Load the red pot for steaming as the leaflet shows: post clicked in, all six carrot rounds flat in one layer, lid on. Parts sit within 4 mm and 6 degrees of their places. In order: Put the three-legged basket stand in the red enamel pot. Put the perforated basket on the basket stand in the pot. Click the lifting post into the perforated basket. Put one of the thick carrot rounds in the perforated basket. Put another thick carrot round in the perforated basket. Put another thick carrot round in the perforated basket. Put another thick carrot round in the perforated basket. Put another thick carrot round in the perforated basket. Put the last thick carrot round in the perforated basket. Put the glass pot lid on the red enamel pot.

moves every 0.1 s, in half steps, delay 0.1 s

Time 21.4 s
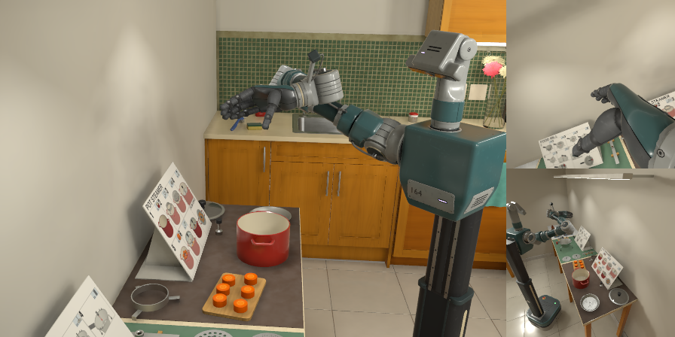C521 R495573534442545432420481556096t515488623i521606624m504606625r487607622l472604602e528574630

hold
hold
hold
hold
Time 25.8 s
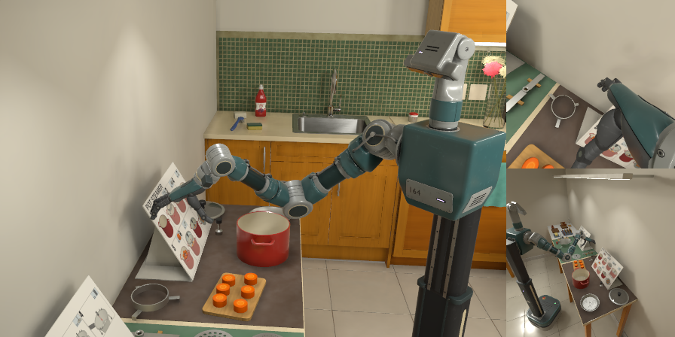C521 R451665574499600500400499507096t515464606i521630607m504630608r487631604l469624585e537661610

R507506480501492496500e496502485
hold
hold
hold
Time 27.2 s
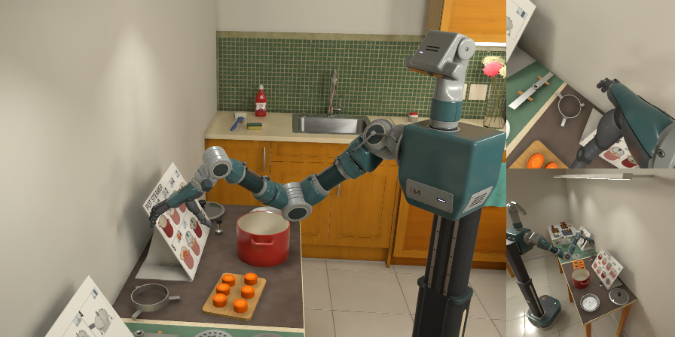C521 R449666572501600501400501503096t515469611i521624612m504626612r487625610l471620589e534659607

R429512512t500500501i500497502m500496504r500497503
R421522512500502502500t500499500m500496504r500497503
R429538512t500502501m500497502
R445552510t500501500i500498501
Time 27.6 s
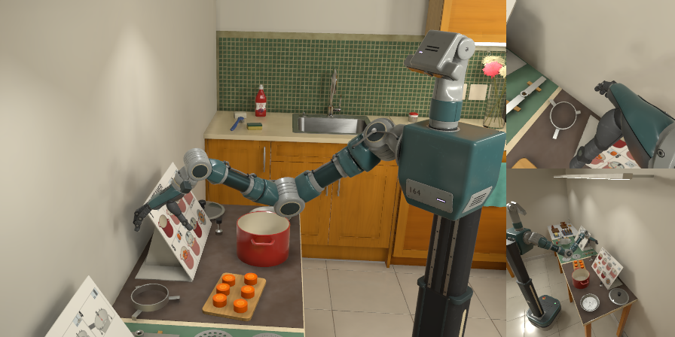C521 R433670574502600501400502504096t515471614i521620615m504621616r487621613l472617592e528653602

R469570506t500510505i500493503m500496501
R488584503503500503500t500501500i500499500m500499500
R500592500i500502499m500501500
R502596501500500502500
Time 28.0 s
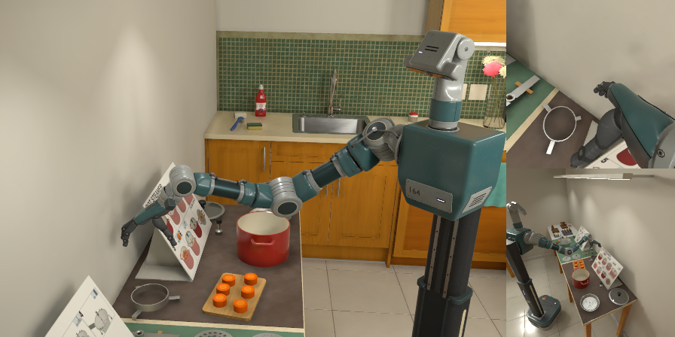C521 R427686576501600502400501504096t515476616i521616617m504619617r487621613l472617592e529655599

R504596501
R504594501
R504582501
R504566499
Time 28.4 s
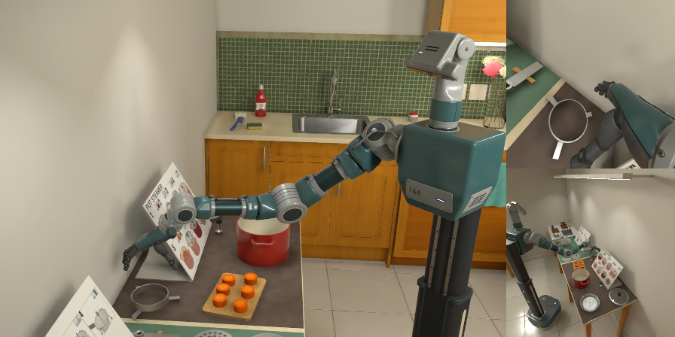C521 R426709576501600502400501504096t515474614i521619615m504620617r487621613l472617592e531658597

R504544499
R504524499
R504510501
hold
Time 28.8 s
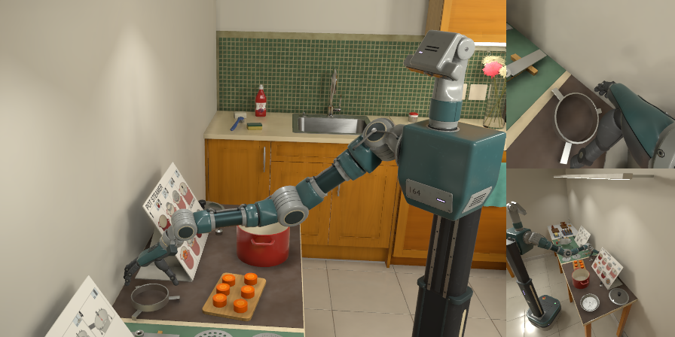C521 R426716576501600502400501504096t515474614i521619615m504620617r487621613l472617592e531659595

hold
R504496499
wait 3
R503500497
R503502495
R502508493
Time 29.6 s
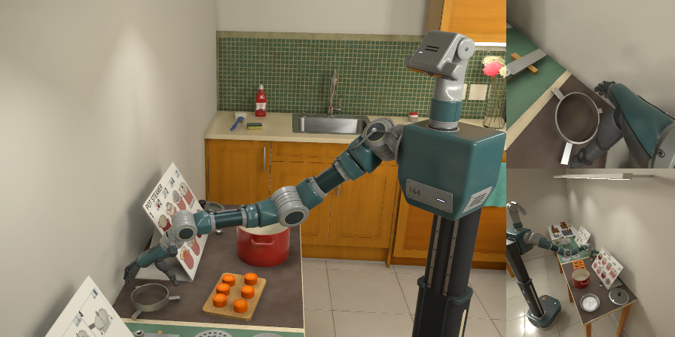C521 R426716575501600502400501504096t515474614i521619615m504620617r487621613l472617592e531659594

R502512493
R503520495498498500500
R502524500
R502524501500500500500
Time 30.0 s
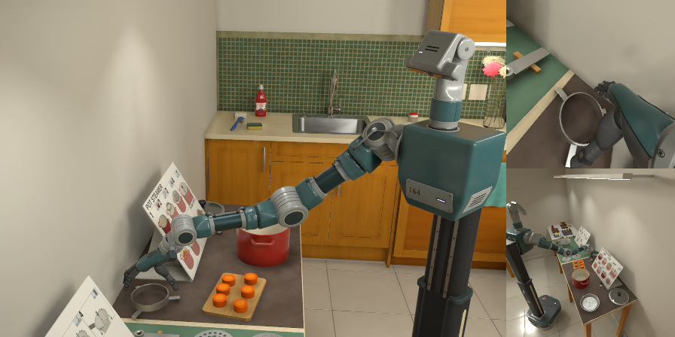C521 R426721574501600501400501503096t515474614i521619615m504620617r487621613l472617592e530658592

R504520499
R506514499
R506506499
hold
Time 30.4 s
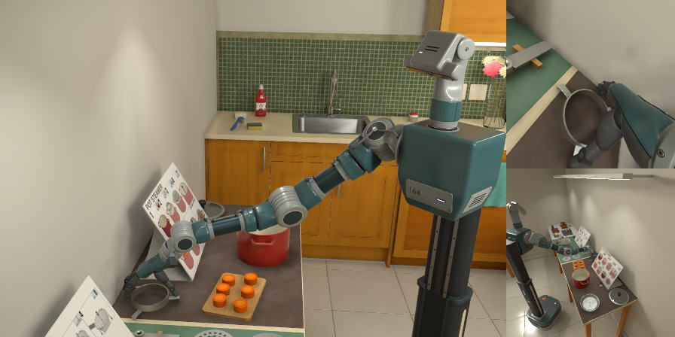C521 R426725574501600501400501503096t515474614i521619615m504620617r487621613l472617592e530657591

R504498501
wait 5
R506496499
hold
hold
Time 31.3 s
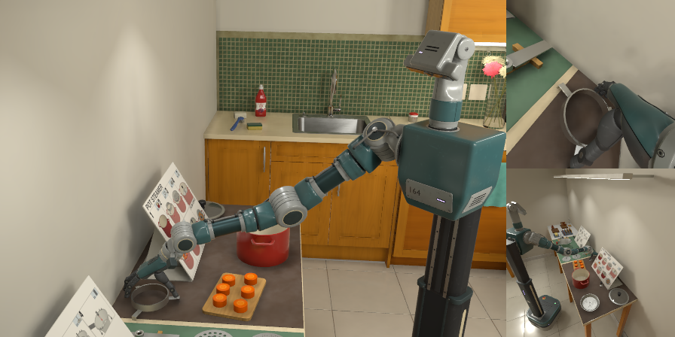C521 R426725574501600501400501503096t515474614i521619615m504620617r487621613l472617592e530657591

hold
Rt500504503i500496503m500494504r500494504l500496504
Rt500505503
Ri500495504r500494504l500496504
Ri500495503m500495503r500494503l500495504
Rt500501501i500494503m500495503r500494503l500495503
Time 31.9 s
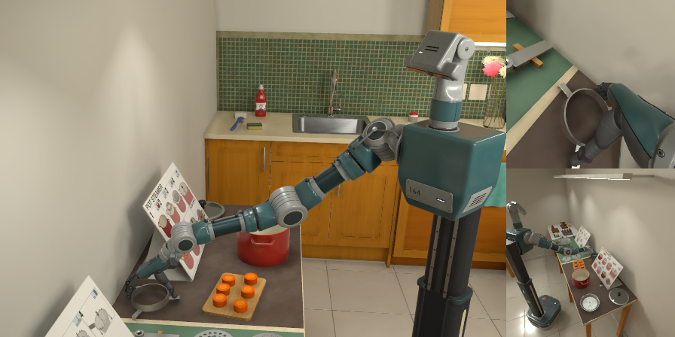C521 R426725574501600501400501503096t515479618i521615619m504614621r487614618l472612597e530657591

Rt500502501i500498501m500495503r500495503l500496503
Rt500503502m500495503r500496503l500496503
Rt500504502m500495502r500496502l500495503
Rt500503502m500499500r500494501l500494504
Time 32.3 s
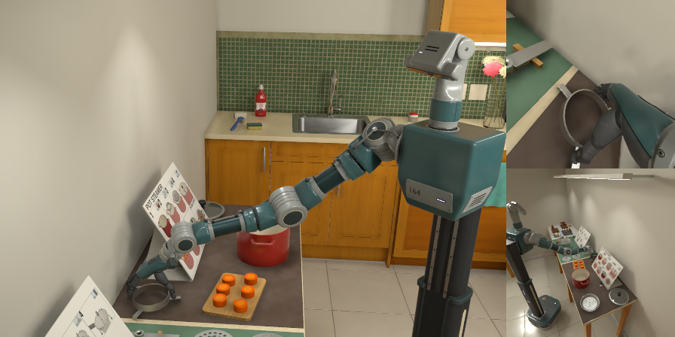C521 R426725574501600501400501503096t515481619i521612620m504609624r488608621l472607601e530657591

Rt500504503r500494500
Rt500504503r500495500l500499501
Rt500503501i500498501m500498501r500502500
Rt500508502i500495502m500496501r500503500
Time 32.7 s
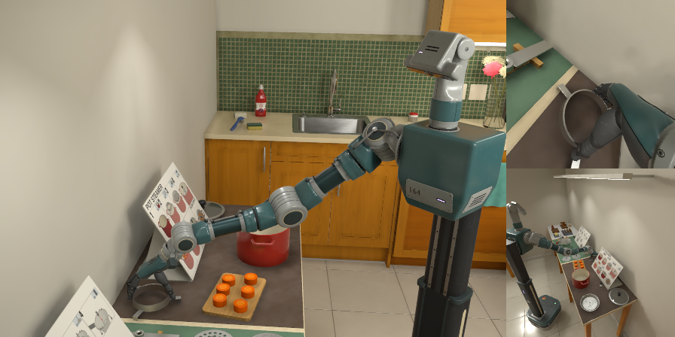C521 R426725574501600501400501503096t515482621i521612620m504609624r488602622l472602603e530657591

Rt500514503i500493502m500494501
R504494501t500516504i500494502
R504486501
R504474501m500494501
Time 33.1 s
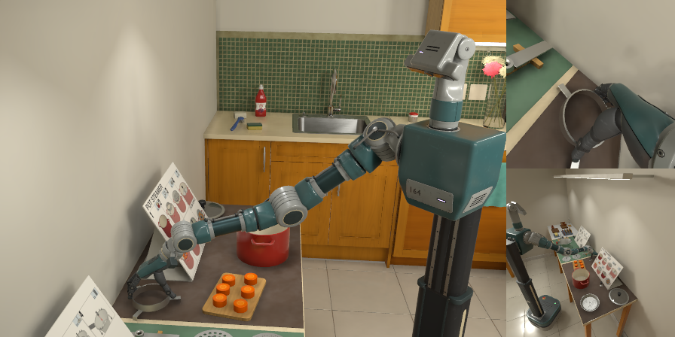C521 R426724574502600501400502503096t515486622i521611621m504609624r488605622l472602603e530657591

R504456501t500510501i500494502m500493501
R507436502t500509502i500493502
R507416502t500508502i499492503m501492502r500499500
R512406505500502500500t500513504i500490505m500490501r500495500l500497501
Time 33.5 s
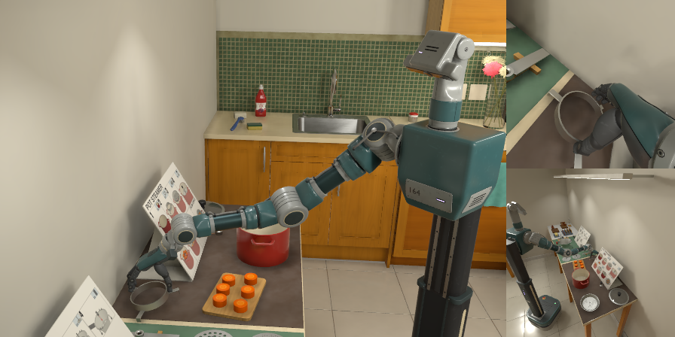C521 R427711575501600501400501503092t515496624i521604623m504602625r488605622l472602603e531659596

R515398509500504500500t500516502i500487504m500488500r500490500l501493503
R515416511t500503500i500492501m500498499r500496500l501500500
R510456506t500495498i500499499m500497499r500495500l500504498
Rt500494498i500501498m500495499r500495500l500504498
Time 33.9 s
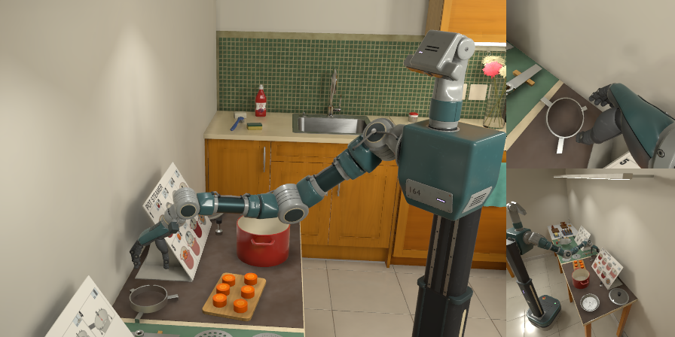C521 R429695576500600501400500505072t515506626i521593626m504594625r488597622l472600605e532658600

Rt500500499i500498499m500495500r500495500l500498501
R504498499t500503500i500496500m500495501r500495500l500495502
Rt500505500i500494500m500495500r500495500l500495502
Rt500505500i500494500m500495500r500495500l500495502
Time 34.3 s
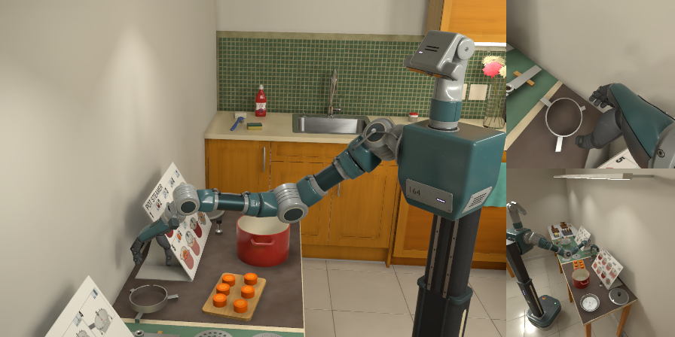C521 R429695576501600501400501505069t515504625i521590625m504587626r488590622l473594607e532658600

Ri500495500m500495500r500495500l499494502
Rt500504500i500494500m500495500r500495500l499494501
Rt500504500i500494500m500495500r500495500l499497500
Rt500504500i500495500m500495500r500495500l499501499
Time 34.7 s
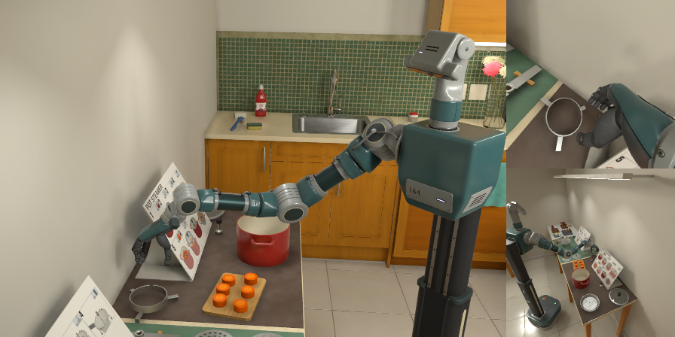C521 R429695576501600501400501505057t515509624i521583625m504581625r488584622l473583611e532658600

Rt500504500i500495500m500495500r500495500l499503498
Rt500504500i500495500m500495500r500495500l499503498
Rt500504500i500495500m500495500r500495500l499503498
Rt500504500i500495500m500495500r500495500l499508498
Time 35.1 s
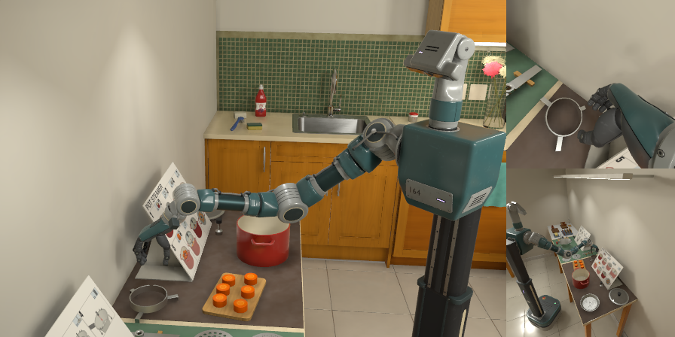C521 R429695576501600501400501505048t515514624i521577625m504575625r488579622l473583611e532658600

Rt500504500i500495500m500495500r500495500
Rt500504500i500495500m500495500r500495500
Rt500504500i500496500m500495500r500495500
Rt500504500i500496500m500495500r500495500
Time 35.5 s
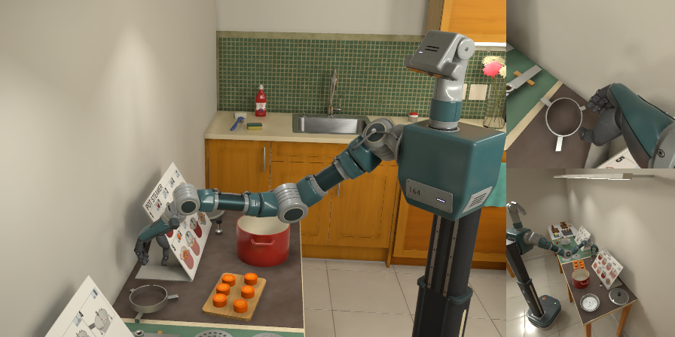C521 R429695576501600501400501505037t515518624i521571625m504569625r488572622l472590609e532658600

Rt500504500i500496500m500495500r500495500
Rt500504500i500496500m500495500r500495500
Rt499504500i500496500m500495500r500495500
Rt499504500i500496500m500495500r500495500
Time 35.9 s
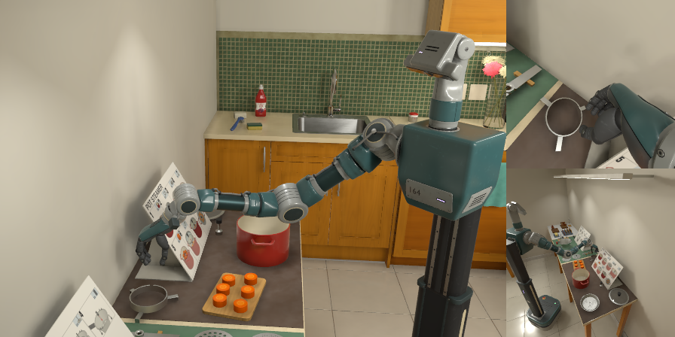C521 R429695576501600501400501505026t515523624i521566625m504562625r488565622l472591609e532658600

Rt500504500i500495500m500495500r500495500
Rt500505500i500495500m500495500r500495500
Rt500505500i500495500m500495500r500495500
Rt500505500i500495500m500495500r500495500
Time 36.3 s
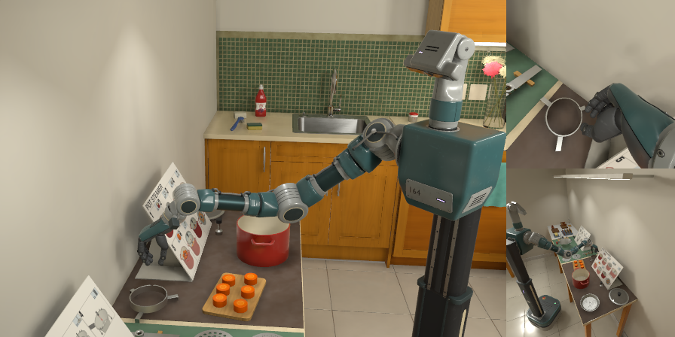C521 R429695576501600501400501505016t515528625i521561625m504557625r488560622l472591609e532658600

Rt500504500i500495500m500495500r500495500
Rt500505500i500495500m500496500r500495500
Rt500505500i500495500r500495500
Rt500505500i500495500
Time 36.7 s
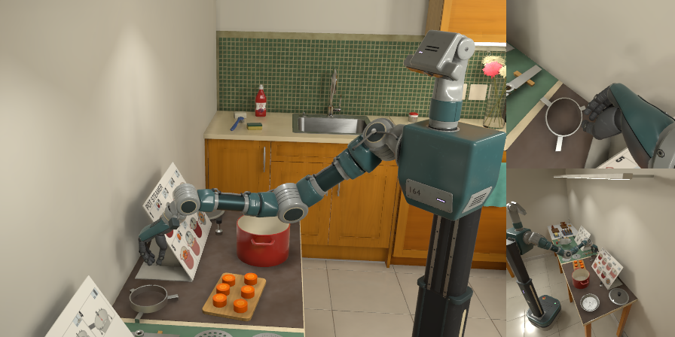C521 R429695576501600501400501505004t515533625i521555626m504551626r488554622l472591609e532658600

R502498500t500499500i500505500m500509500r500507500l500480502
R499498494t500492500i500513500m500516501r499517502l501478501
R493504487t500486500i500517501m500520501r499519500l501490500
R490518484499498502500t500483500i500519500m500518500r500517499l500505498
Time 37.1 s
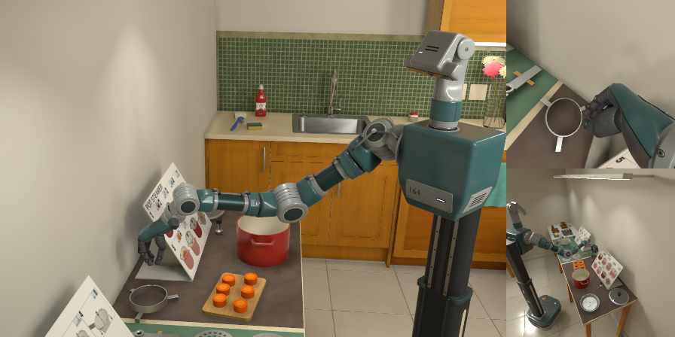C521 R428695576501600501400501505015t515532625i521561626m504562626r487563623l472571611e531657599

R488536485t500482500i500518500m500517499r500515499l500513499
R493554489498498500500t500482500i500518499m500517499r501514500l500515499
R501566496498496500500t500482500i500518500m500518500r500517500l501514498
R504564499t500482500i500518500m500518500r500518499l500512497
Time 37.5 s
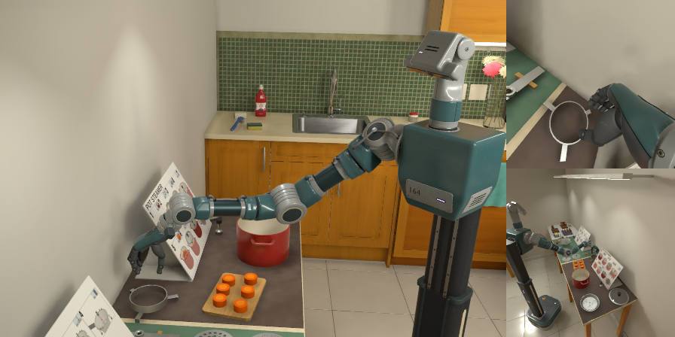C521 R425705573501600500400501503059t515510625i521584626m504584626r488583622l472588609e530657595

R504552501t500482499i500515500m500518500r500519499l500513495
R504534499t500483496i500516496m500517497r500516498l499514493
R504520499t500483493i500516493m500517494r500517495l500516490
Rt500484491i500517490m500514492r500514494l499517488
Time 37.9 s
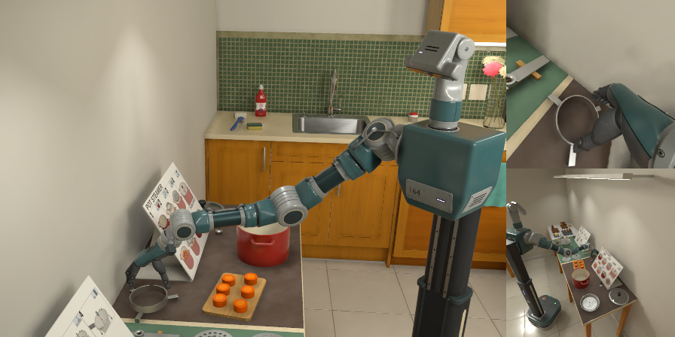C521 R425715573500600500400500502096t515488623i521605624m504607624r487605621l472603603e530658593

R504500501t498488493m500511493r500511494
Rt500494496r500508495l500505496
Rl500502498
Rm500501500
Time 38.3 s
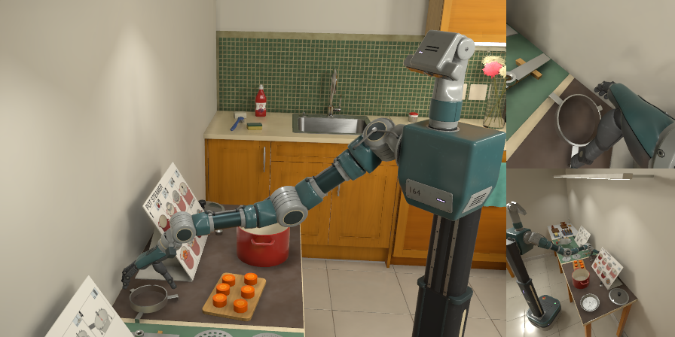C521 R425716573500600500400500502096t515474615i521619615m504620616r487620613l472616593e530658593

hold
hold
R504500499
R506502499
R505508497502500500500
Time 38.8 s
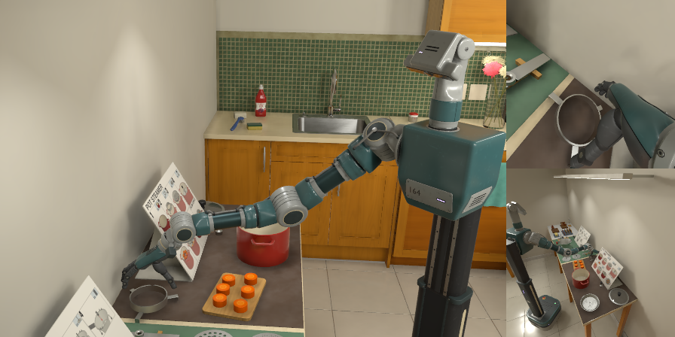C521 R425717573500600500400500502096t515474615i521619615m504620617r487621613l472617592e530658593

R505514497
R503520497502500500500
R506524500
R506522500
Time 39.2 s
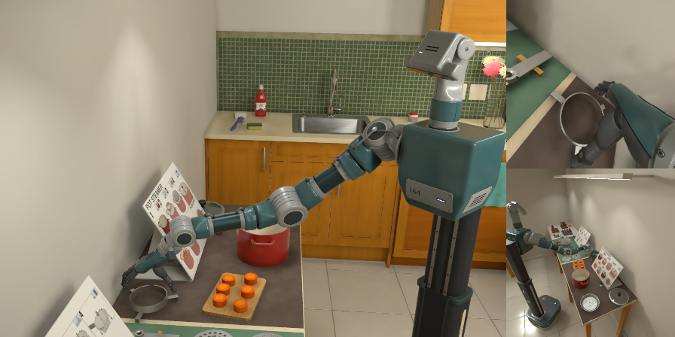C521 R425720572501600501400501502096t515474615i521619615m504620617r487621613l472617592e530657591

R506518500
R504510499
R504506499
hold
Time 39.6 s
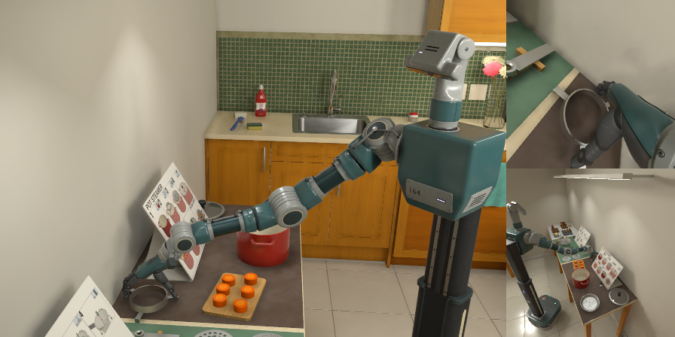C521 R425724572501600501400501502096t515474615i521619615m504620617r487621613l472617592e529656589

hold
hold
Rt500504503i500496503m500495504r500495503l500496504
Rt500505503
Ri500496503m500494504r500496503l500496504
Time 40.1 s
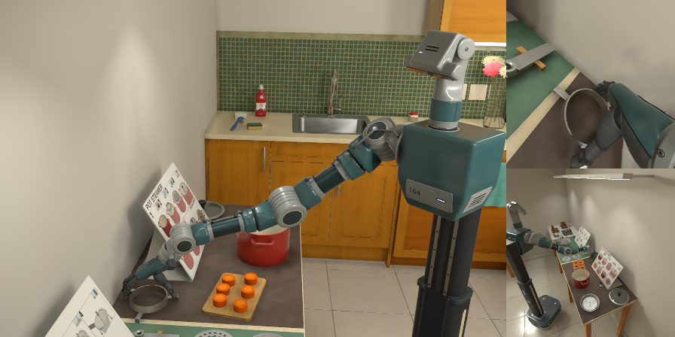C521 R425725572501600501400501502096t515477617i521617617m504617620r487617615l472614595e529656589

Ri500496503m500494503r500497503l500495504
Ri500496503m500494503r500496503l500495504
Rt500501501i500495503m500495503r500495503
Rt500503502i501500500m500495503r500494503l500494504
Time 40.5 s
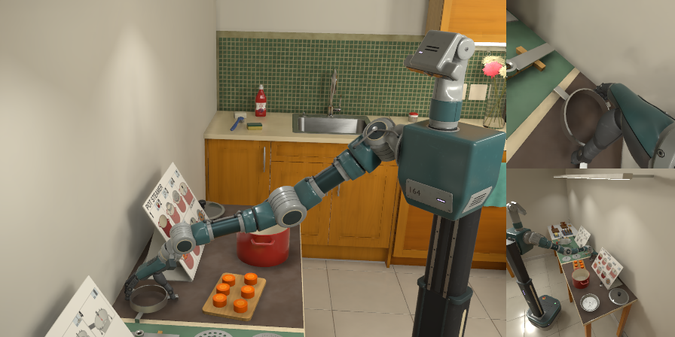C521 R425725572501600501400501502096t515479618i521613620m504610623r487613618l472609599e529656589

Ri500501499m500495502r500495503l500493504
Rt500504502m500494501r500495503
Rt500505503m500499500r500495501
Rt500505503m500501500r500494501l500501500
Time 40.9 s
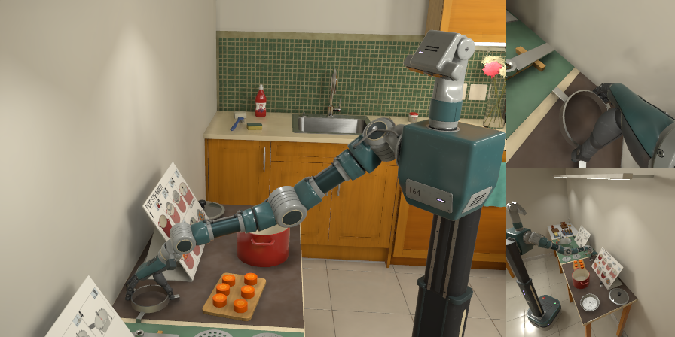C521 R425725572501600501400501502096t515483620i521614620m504606625r488607621l472602603e529656589

Rt500505501i500497501m500498500r500498500
Rt501509502i500495502m500494501
Rt501512502i500493502m500492501
Ri500494502m500492501
